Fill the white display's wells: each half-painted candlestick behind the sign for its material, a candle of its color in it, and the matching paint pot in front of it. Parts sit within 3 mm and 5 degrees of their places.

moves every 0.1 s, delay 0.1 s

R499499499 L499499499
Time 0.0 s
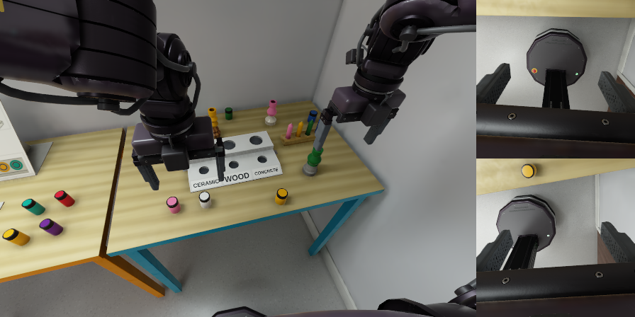C547 R556580332500600500599500516110e598498270 L475581308500600500599500516110e425482250

R499497499 L499498499
R499493498e499494502 L499494498e501495502
R499487498e499487502 L499488498e500488502
R499482498e499482502 L499482498e501482502
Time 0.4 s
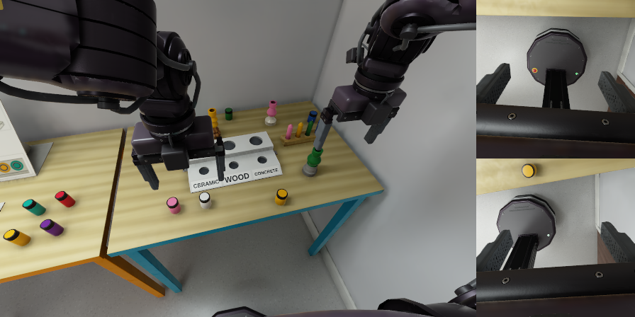C548 R556580332500600499599500516110e598499270 L475580308500600500599500516110e425483250

R499478498e498479502 L499478498e501480501
R499474499e497477501 L499473499e501479499
R499475499e497478501 L499475499e501479500
R499477498e498479502 L499478499e501480501
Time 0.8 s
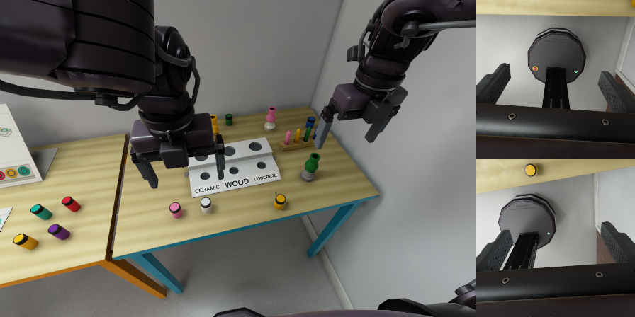C547 R556579332500600500599500516110e598498269 L475579309500600500599500516110e425483250

R499480498e499480502 L499481499e501481503
R499480499e499480502 L499480499e501481502
R499481499e499480503 L499481498e501481502
R499479499e498480502 L499480498e501480502
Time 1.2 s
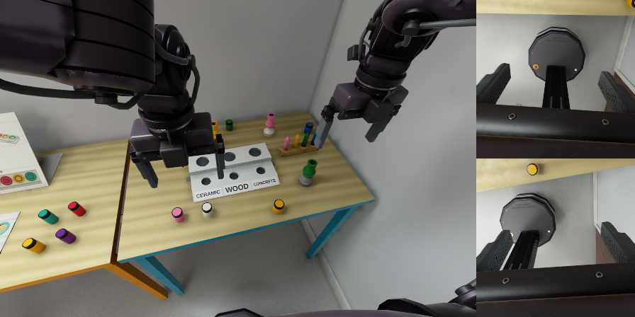C547 R556579332500600499599500516110e598498269 L475579309500600500599500516110e425483249

R499478498e498479502 L499479498e501480502
R499478498e498479502 L499479499e501480502
R499479498e499480502 L499479499e501480502
R499480499e499480502 L499480498e501480502
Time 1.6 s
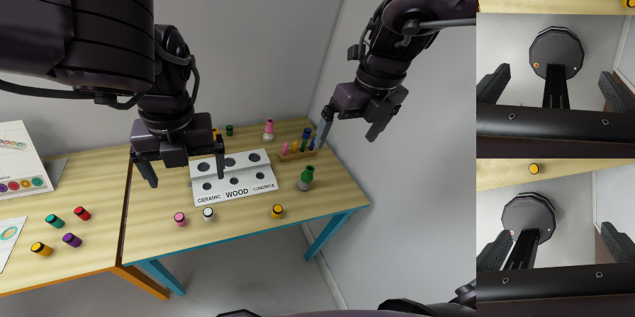C547 R556579332500600499599500516110e598498269 L475579309500600500599500516110e425483249

R499480499e498479502 L499480498e501480502
R499480498e498479502 L499480499e501480502
R499479498e499480502 L499480499e501480502
R499479498e499480503 L499480498e501480502
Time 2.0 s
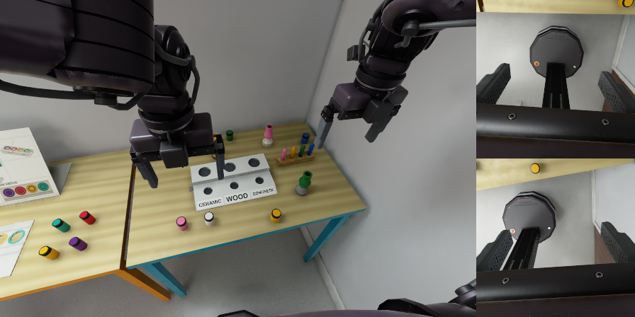C547 R556579332500600499599500516110e597498269 L475579308500600500599500516110e425483249

R499482499e499480503 L499482498e501480504
R499487498e500483504 L499487498e501482506
R499493498e500490504 L499493498e501490505
R499497499
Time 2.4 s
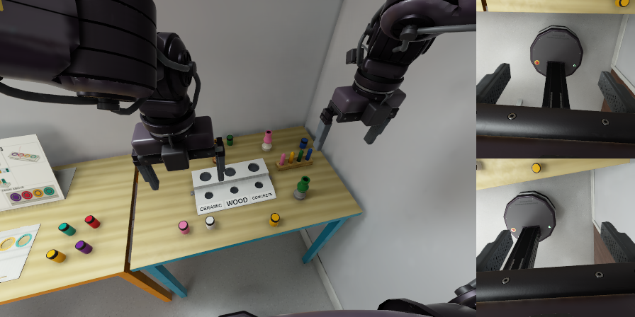C547 R556581332500600499599500516110e598498270 L475581308500600500599500516110e425483250

L499499499
hold
hold
hold
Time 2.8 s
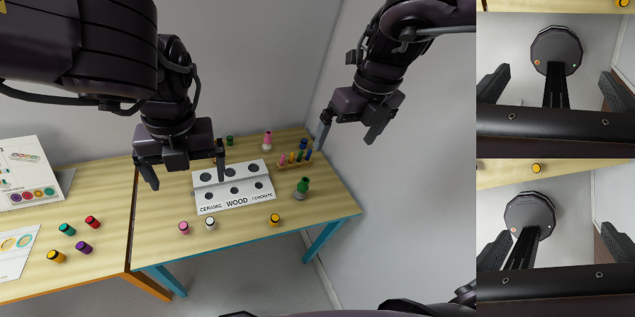C547 R556581332500600499599500516110e598498270 L475581308500600500599500516110e425482250

B502499503
B507496512
B514491525
B521486538
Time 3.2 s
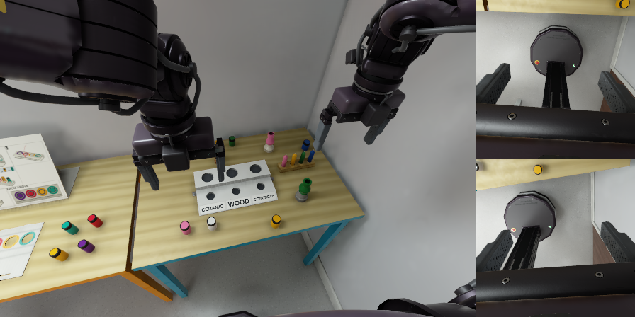C547 R556580333500600500599500516110e598498270 L475581309500600500599500516110e425482252

B528483550
B533480559
B537478566
B540477572
